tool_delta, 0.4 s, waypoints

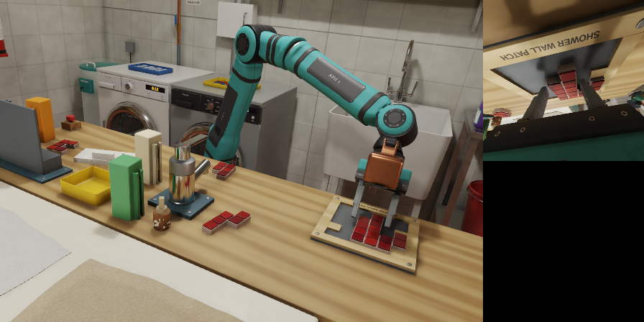R 322 410 685, -27 80 -54, 89 0 -45, 60. Camera 441, 3 40 92, 100 -8 0

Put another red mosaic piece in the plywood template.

R484498480500500500505
